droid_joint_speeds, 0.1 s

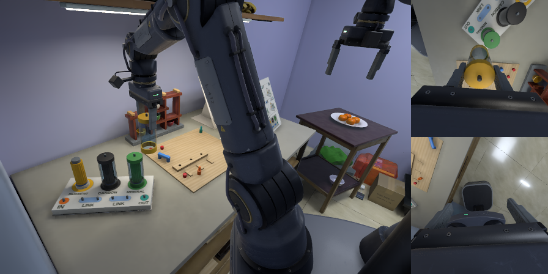R joints -40 26 -10 62 -13 102 29, 440 -64 486, 0 0 -100, 0 -100 0, 110. L joints 37 9 -7 89 -14 69 103, 330 530 290, 0 -1 -100, 61 79 0, 53. Torso joints 573. Base. Camera -250 300 603, 86 6 -50, 12 -99 8

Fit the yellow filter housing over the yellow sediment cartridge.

[0.00, 0.00, 0.00, 0.00, 0.00, 0.00, 0.00, 0.00, 0.15, -0.03, -0.12, -0.05, 0.10, 0.03, 0.05, 0.55, 0.000, 0.000, 0.000, 0.00]
